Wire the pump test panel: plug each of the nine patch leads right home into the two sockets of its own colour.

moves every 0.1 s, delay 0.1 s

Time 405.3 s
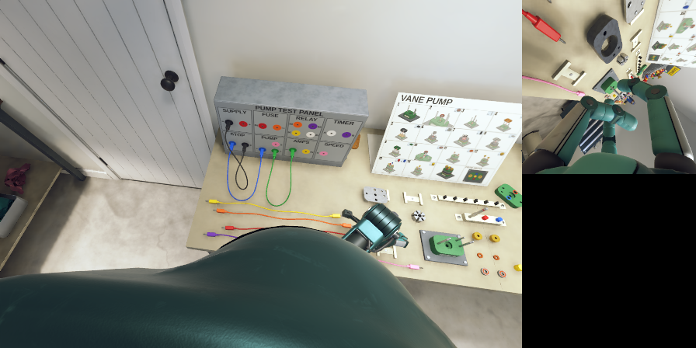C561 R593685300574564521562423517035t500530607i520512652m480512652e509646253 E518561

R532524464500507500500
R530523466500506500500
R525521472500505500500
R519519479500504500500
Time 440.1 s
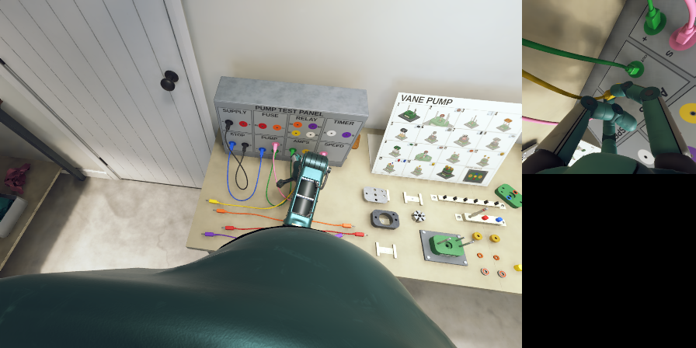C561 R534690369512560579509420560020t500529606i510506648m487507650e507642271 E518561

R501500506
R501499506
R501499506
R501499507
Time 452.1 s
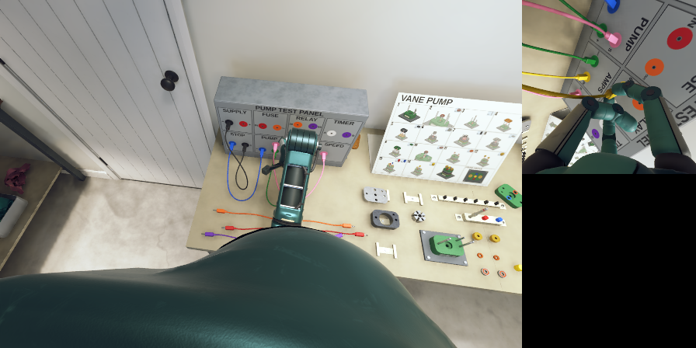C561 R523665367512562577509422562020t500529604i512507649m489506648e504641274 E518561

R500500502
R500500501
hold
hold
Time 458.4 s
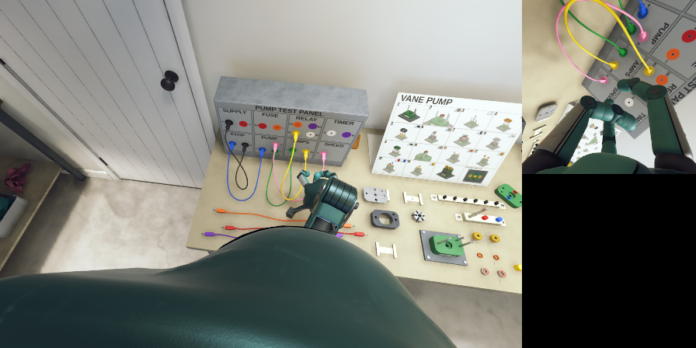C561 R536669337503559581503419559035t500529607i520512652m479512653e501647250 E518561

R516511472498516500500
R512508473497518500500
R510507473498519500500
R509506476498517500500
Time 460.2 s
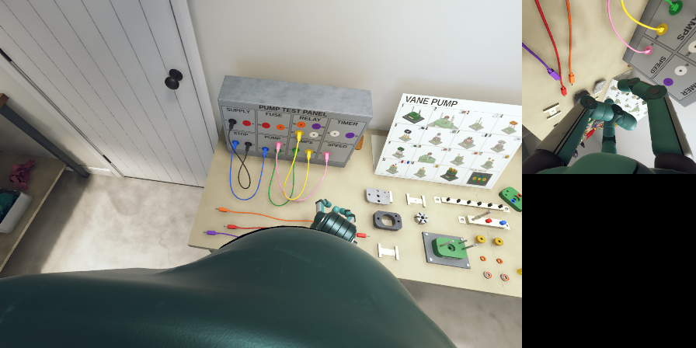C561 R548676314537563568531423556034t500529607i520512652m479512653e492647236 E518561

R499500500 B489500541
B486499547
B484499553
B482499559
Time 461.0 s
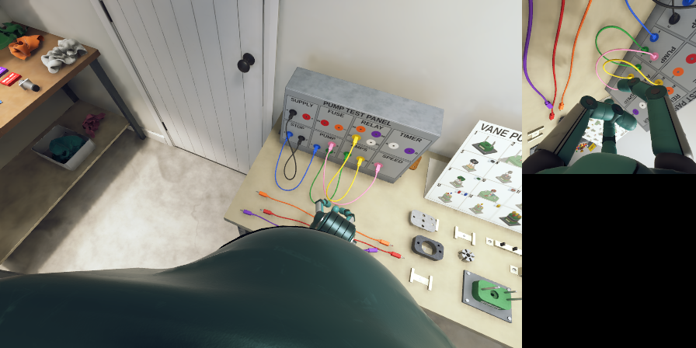C561 R548676315537563568530423555034t500529607i520512652m479512653e492647237 E518561

B476498581
B475498583
B475498586
R500500500 B474498588
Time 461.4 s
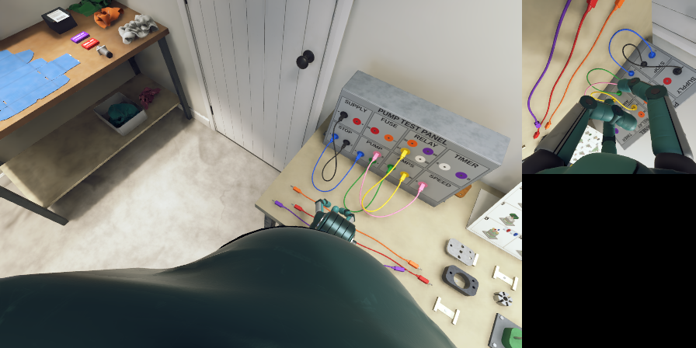C561 R548676315537563568530423555035t500529607i520512652m479512653e492647237 E518561

B474498589
B473498589
B474498587
B474498586
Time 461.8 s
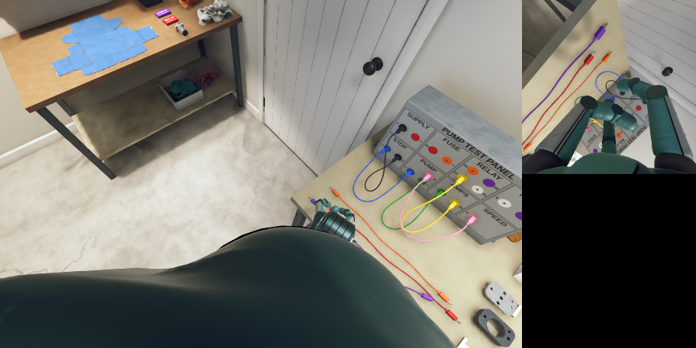C561 R548676315537563568530423555035t500529607i520512652m479512653e492647237 E518561

B475498585
R500500500 B476498583
B477498579
B478498575
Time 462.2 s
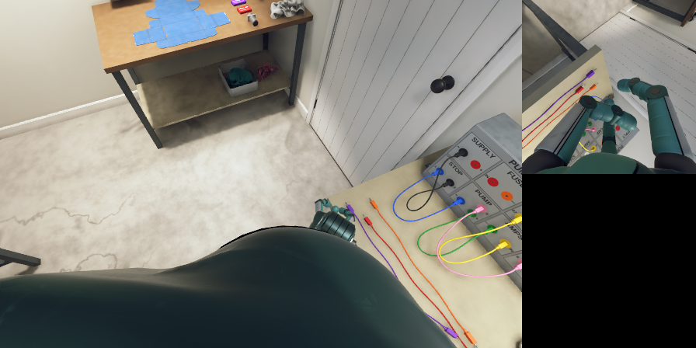C561 R548676315537563568530423555035t500529607i520512652m479512653e492647237 E518561

B479498570
B480498566
R501500500 B482498560
B484498554
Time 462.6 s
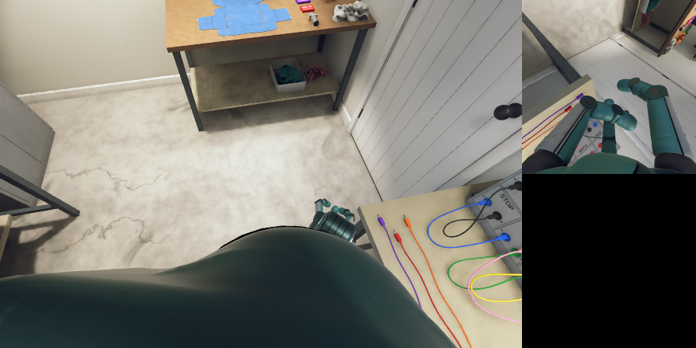C561 R547676315537563568530423555035t500529607i520512652m479512653e492647237 E518561

R501500500 B486499547
B488499541
B490499535
B492499528
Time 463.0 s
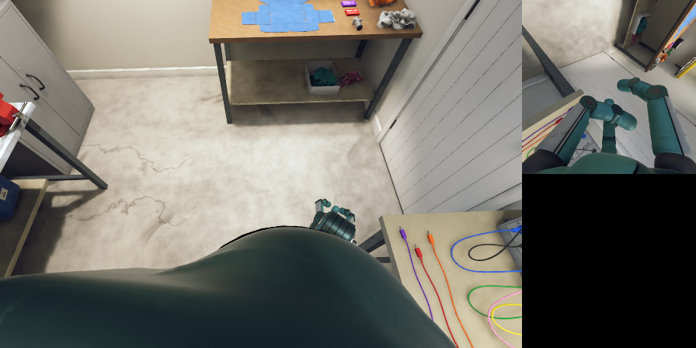C561 R548676315537563568530423555034t500529607i520512652m479512653e492647237 E518561

B494499521
R501500500 B496499513
B499499506
B503499502
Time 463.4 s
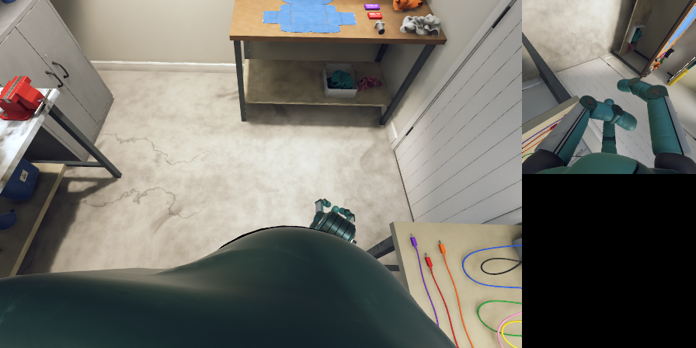C561 R548676315537563568530423555035t500529607i520512652m479512653e492647237 E518561

B509499501
B515499502
B521499504
B528499506
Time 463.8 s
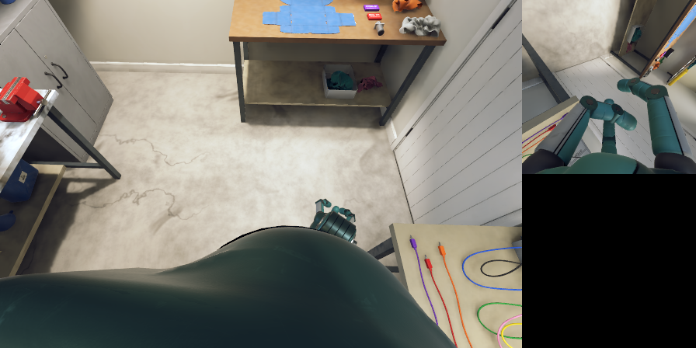C561 R548676315537563568530422555034t500529607i520512652m479512653e492647238 E518561

B534500507
B540500508
B544500508
B550500507
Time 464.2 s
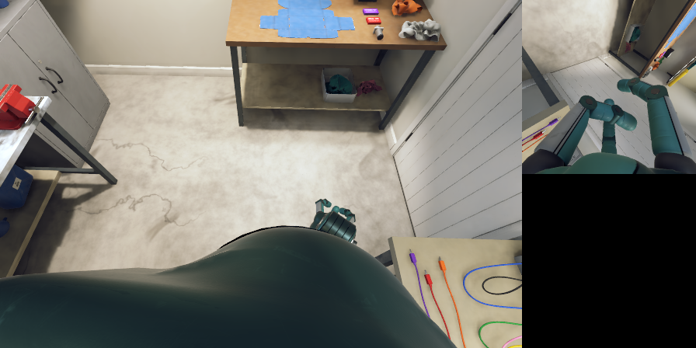C561 R548676315537563568530422555035t500529607i520512652m479512653e492647237 E518561

B555501507
B559501507
B563501507
B567501505
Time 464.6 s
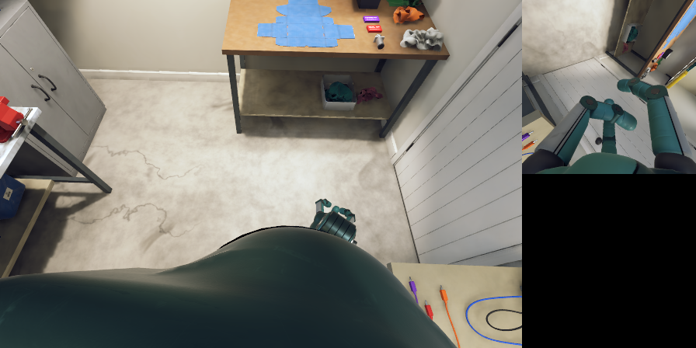C561 R548676315537563568530422555035t500529607i520512652m479512653e492647237 E518561

B570501505
B572501505
B575501504
B576501504
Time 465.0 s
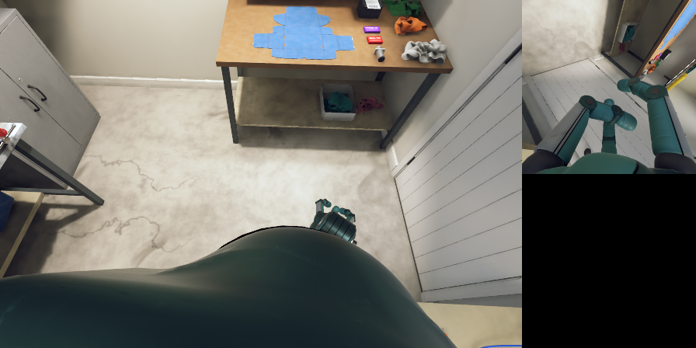C561 R548676315537563568530423555035t500529607i520512652m479512653e492647237 E518561

B577501503
B577501503
B578501501
B577501501
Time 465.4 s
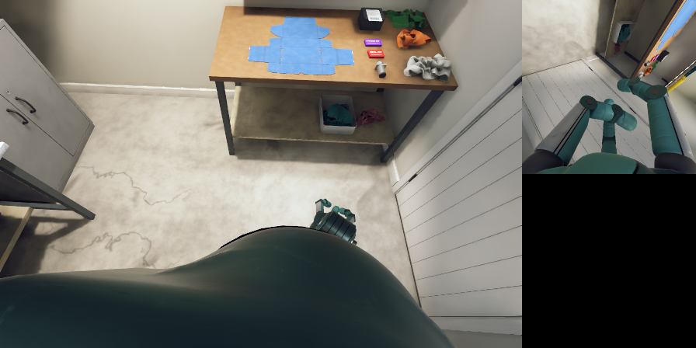C561 R548676315537563568531423555035t500529607i520512652m479512653e492647237 E518561

B576501501
R500500499 B575501501
B572501500
B569501500
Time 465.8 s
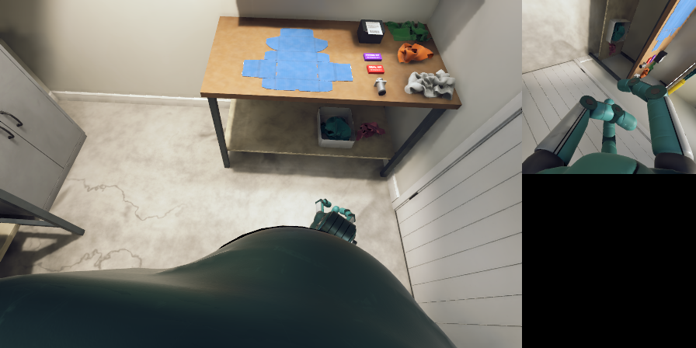C561 R548676315537563568531423555034t500529607i520512652m479512653e492647237 E518561

B566501500
B562500500
B558500499
B554500500
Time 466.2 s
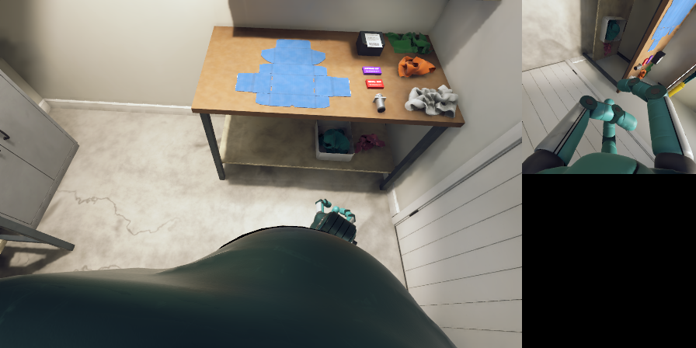C561 R548676315537563568531423556035t500529607i520512652m479512653e492647237 E518561

B549500502
B544500501
B538500501
B533500501
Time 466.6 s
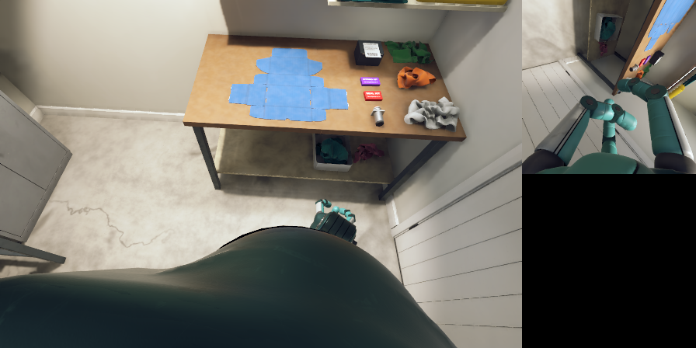C561 R548676314537563568531423556034t500529607i520512652m479512653e492647236 E518561

B527500501
B521500501
B514500501
B507500500
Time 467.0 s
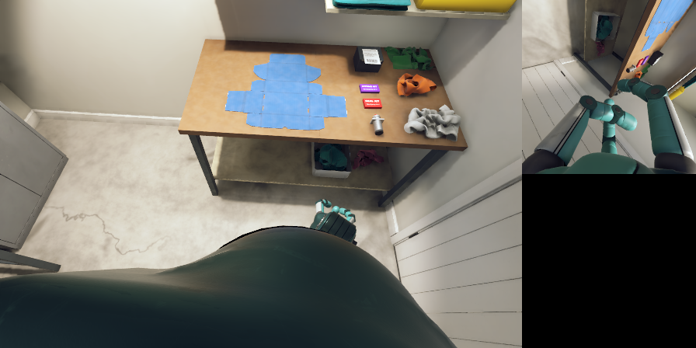C561 R548676314537563568531423556035t500529607i520512652m479512653e492647236 E518561

hold
hold
hold
hold
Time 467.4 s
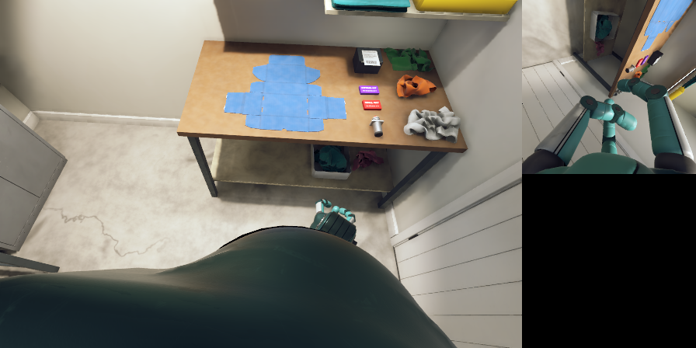C561 R548676315537563568531423555035t500529607i520512652m479512653e492647237 E518561

hold
hold
hold
hold
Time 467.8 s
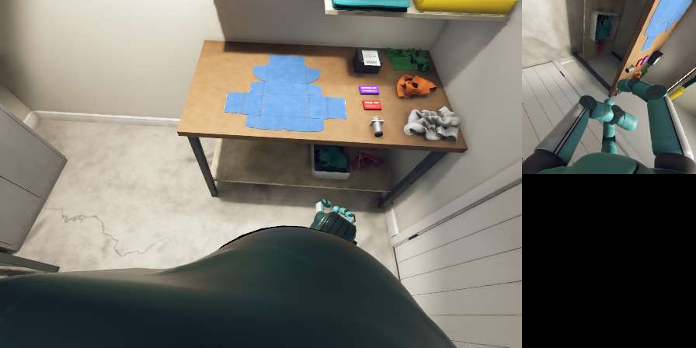C561 R548676315537563568531423555035t500529607i520512652m479512653e492647237 E518561

hold
B500500499
B502500495
B505500490
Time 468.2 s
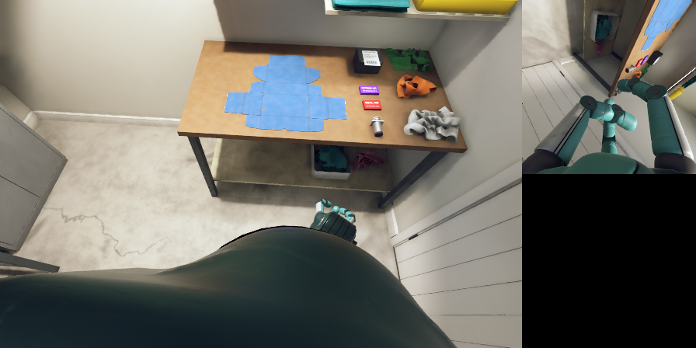C561 R548676315537563568530423555035t500529607i520512652m479512653e492647237 E518561

B507500483
B509500478
B511500473
R501500500 B514500468
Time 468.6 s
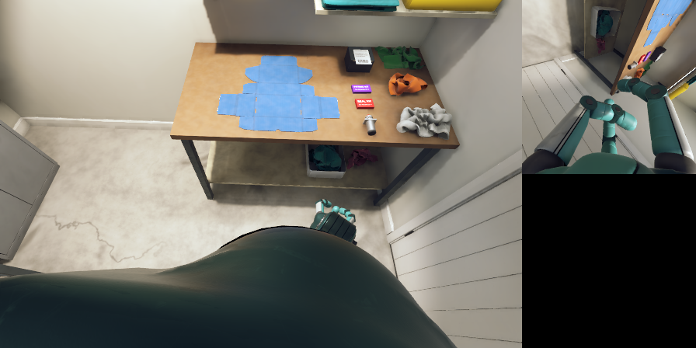C561 R548676315537563568530423555034t500529607i520512652m479512653e492647237 E518561

B516499462
B519499457
B521499453
B523499449
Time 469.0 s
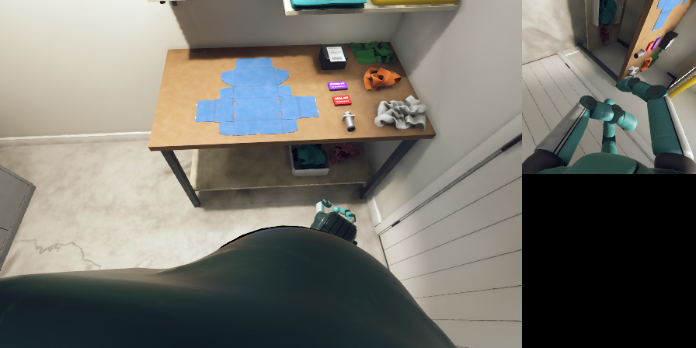C561 R548676315537563568530422555035t500529607i520512652m479512653e492647237 E518561

B524499443
B526498439
B528498435
B530498433
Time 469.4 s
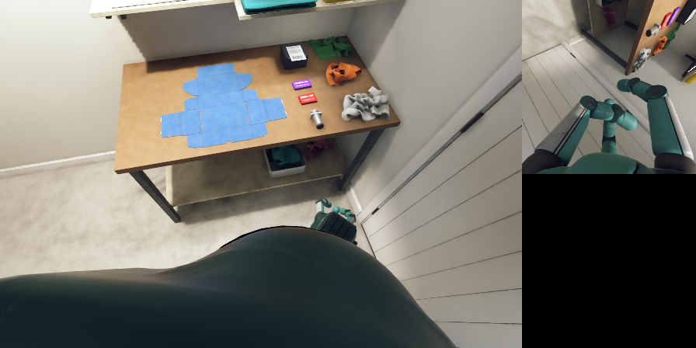C561 R548676315537563568530423555034t500529607i520512652m479512653e492647237 E518561

R501500500 B531498430
B533498425
B534497422
B535497419
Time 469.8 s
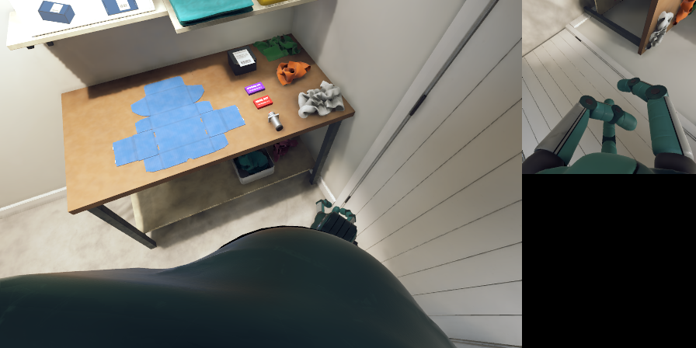C561 R548676314537563568530423555035t500529607i520512652m479512653e492647237 E518561

B536497417
B537497416
B538497414
B539497412
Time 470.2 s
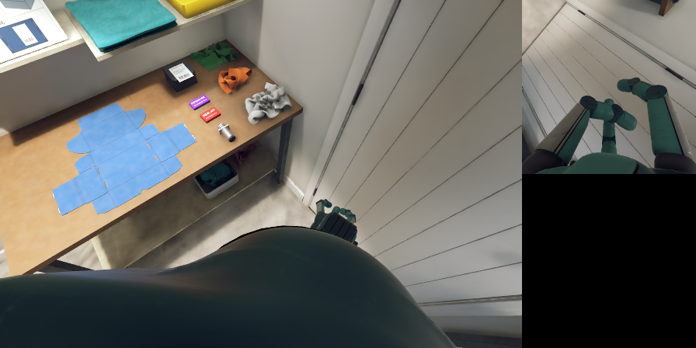C561 R548676314537563568530423555035t500529607i520512652m479512653e492647237 E518561

B539496411
B539496410
B539496411
R501500499 B540496412
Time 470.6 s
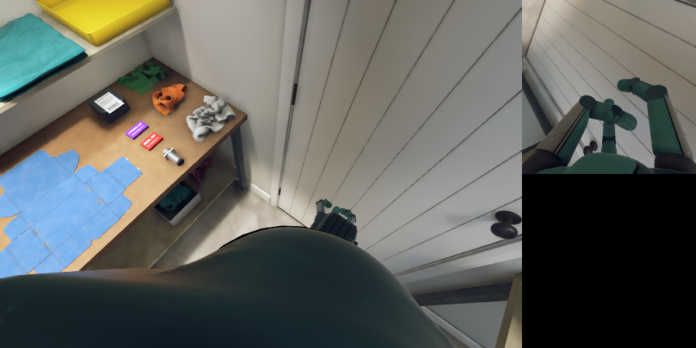C561 R548676314537563568530423555035t500529607i520512652m479512653e492647237 E518561

B539496411
B539496411
B539496412
B538496414
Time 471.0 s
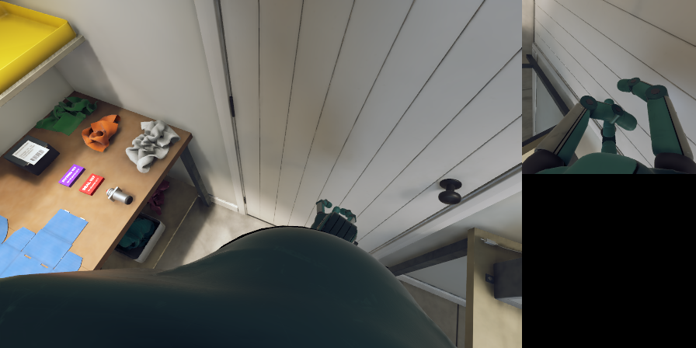C561 R548676314537563568530423555035t500529607i520512652m479512653e492647237 E518561

B537496416
B536497418
B536497421
B534497422
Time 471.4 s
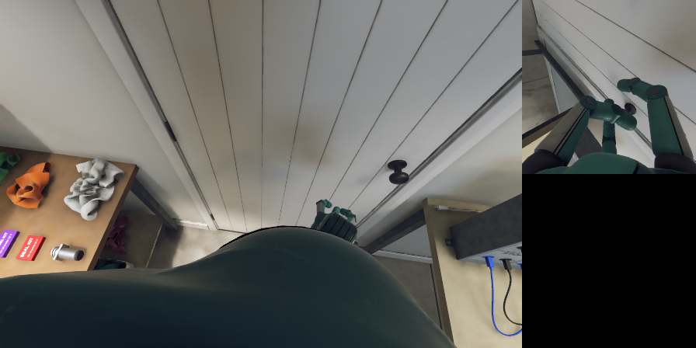C561 R548676314537563568531423555034t500529607i520512652m479512653e492647237 E518561

B533497424
B531497428
B530497432
B528497436
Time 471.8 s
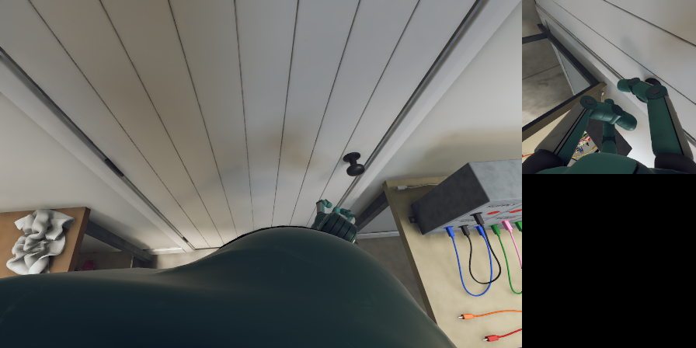C561 R548676314537563568530423555035t500529607i520512652m479512653e492647237 E518561

B527497441
B525498446
R499500500 B523498451
B521498455
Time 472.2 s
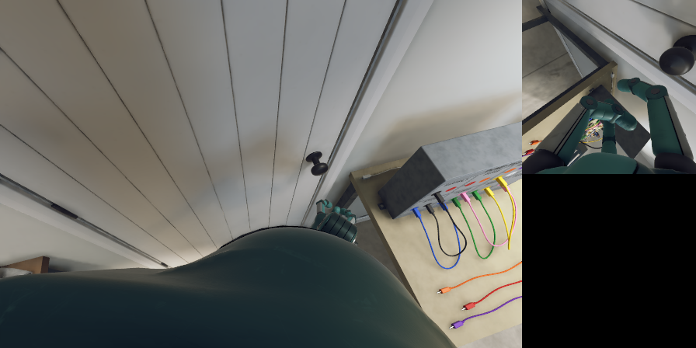C561 R548676314537563568531423555034t500529607i520512652m479512653e492647237 E518561

B519498459
B517498464
B515499469
B512499474
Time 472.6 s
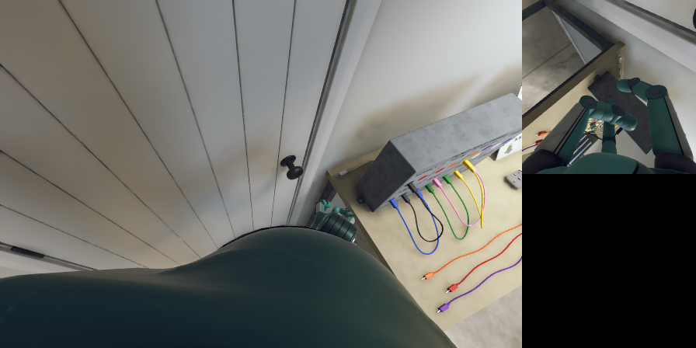C561 R548676314537563568531423555035t500529607i520512652m479512653e492647237 E518561

B510499479
B507499482
R499500500 B505499487
B503499491
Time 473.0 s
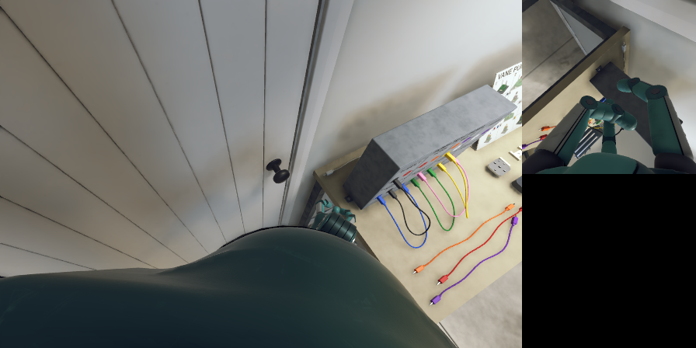C561 R548676314537563568531423555035t500529607i520512652m479512653e492647237 E518561

hold
hold
hold
B500500500
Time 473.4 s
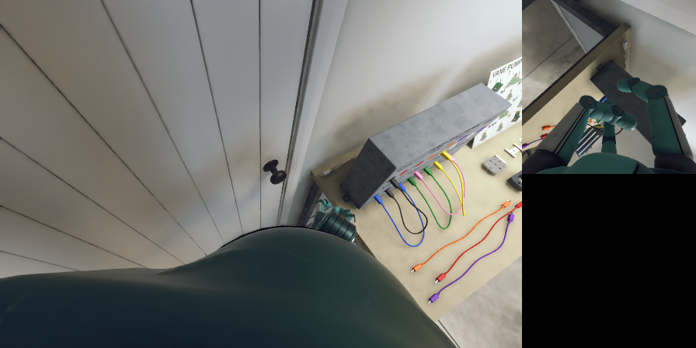C561 R548676315537563568531423555035t500529607i520512652m479512653e492647237 E518561

R500504500e500504500
R500512500e500512500
R500520500e500519500
R500524500e499522499
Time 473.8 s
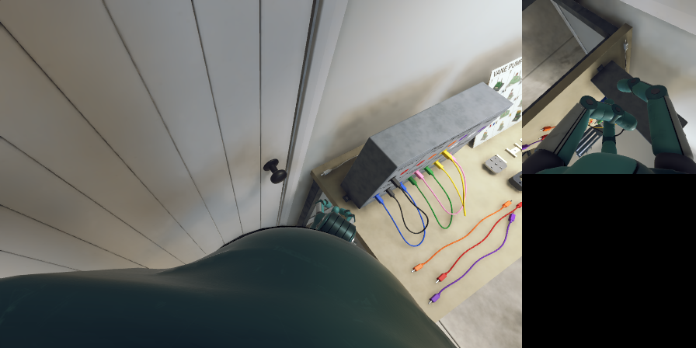C561 R548677315537563568531423555035t500529607i520512652m479512653e492647237 E518561

R500525500e499522499
R500522500e500522500
R500515500e501520501
hold
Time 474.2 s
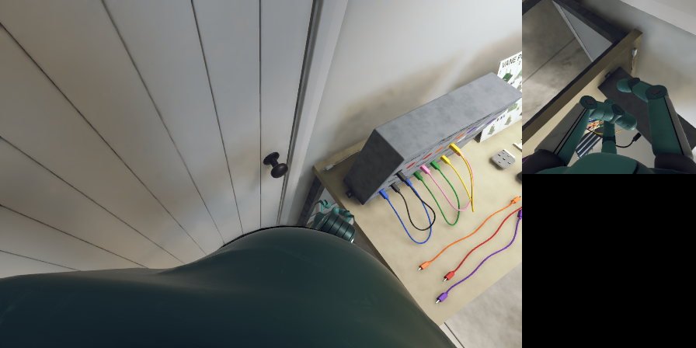C561 R548678315537563568531423555034t500529607i520512652m479512653e491647237 E518561

hold
hold
hold
hold
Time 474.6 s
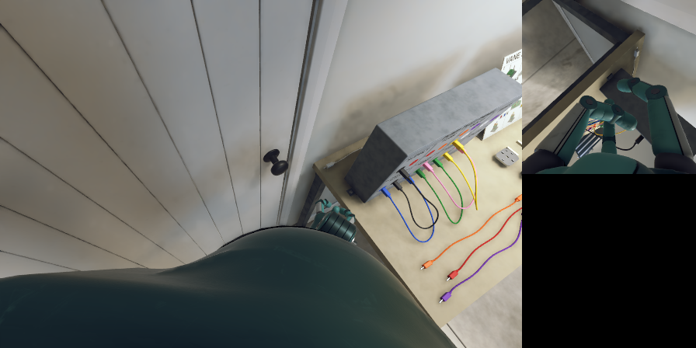C561 R548676315537563568530423555035t500529607i520512652m479512653e492647237 E518561

R500500505
R500499512
R500498522501501500500
R499497528501502499500
R499496531
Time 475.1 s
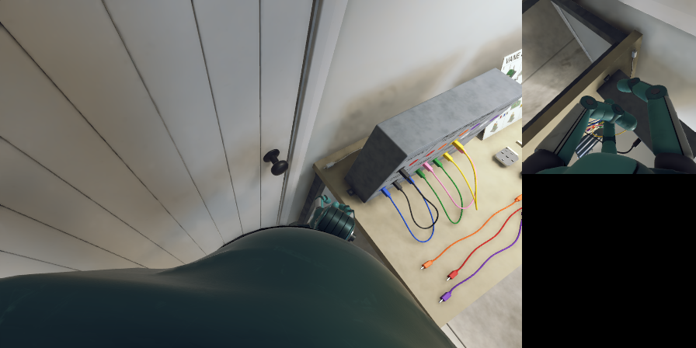C561 R548676319538563568531422555035t500529607i520512652m479512653e494647240 E518561

R499496529501501499500
R498498521
R497499513
R497499508
